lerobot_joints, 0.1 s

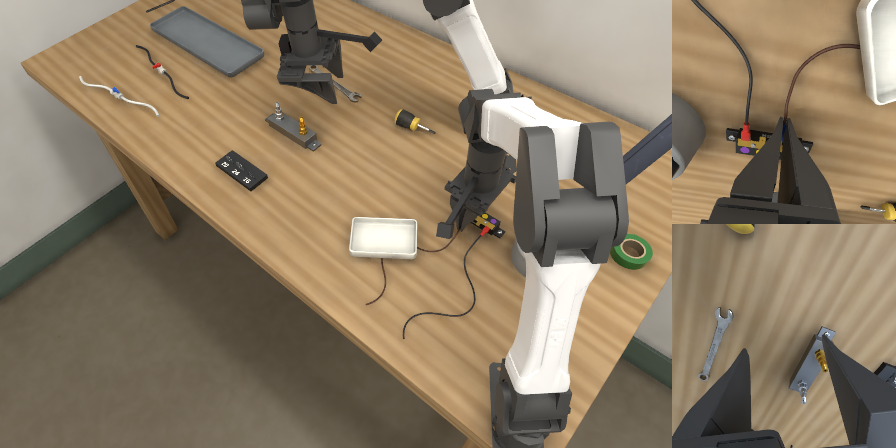R joints 1 30 68 87 92 3, 398 -297 118, -9 -3 -100, 3 100 -4, 75. L joints 80 23 98 55 85 -45, 139 -40 27, -7 -8 -99, 82 -57 -1, 4. Camera 251 514 773, 12 -58 -81, -99 -14 -5
{"right_j1.pos": 1.0, "right_j2.pos": 29.9, "right_j3.pos": 68.4, "right_j4.pos": 86.7, "right_j5.pos": 91.8, "right_j6.pos": 2.9, "right_grip.pos": 100, "left_j1.pos": 79.8, "left_j2.pos": 22.5, "left_j3.pos": 98.3, "left_j4.pos": 55.1, "left_j5.pos": 85.4, "left_j6.pos": -44.5, "left_grip.pos": 6}

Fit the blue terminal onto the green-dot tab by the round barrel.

{"right_j1.pos": 1.0, "right_j2.pos": 29.9, "right_j3.pos": 68.4, "right_j4.pos": 86.7, "right_j5.pos": 91.8, "right_j6.pos": 2.9, "right_grip.pos": 100, "left_j1.pos": 79.8, "left_j2.pos": 22.8, "left_j3.pos": 97.9, "left_j4.pos": 55.4, "left_j5.pos": 85.4, "left_j6.pos": -44.2, "left_grip.pos": 0}
